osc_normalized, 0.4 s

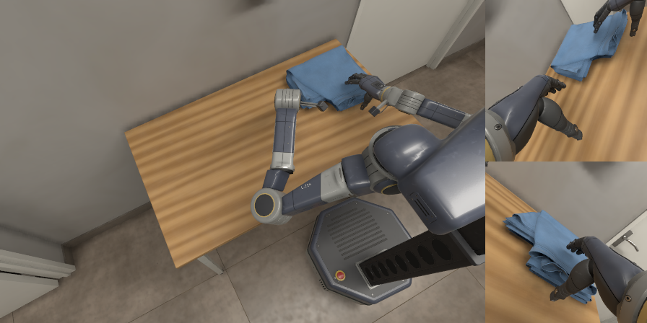R 483 -70 860, 41 6 -91, 91 10 41, 96, tips 15 -12 123, 21 105 124, 4 106 125, -13 107 121, -28 104 102. L 474 218 924, 0 0 -100, -81 58 0, 96, tips 15 12 123, 21 -104 125, 4 -107 126, -13 -107 122, -28 -101 104. Base. Camera -60 575 1794, 44 -12 -89, -39 -92 -7

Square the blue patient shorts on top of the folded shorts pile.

[-0.018, 0.002, 0.073, -0.006, 0.039, 0.000, -1.00, 0.000, 0.000, 0.000, 0.000, 0.000, 0.000, 0.000, 0.000, 0.000, 0.000, 0.000, 0.000, 0.000, 0.000, 0.000, -0.063, 0.023, 0.027, -0.013, -0.014, 0.029, -1.00, 0.000, 0.000, 0.000, 0.000, 0.000, 0.000, 0.000, 0.000, 0.000, 0.000, 0.000, 0.000, 0.000, 0.000, 0.000, 0.000, 0.000, 0.000]
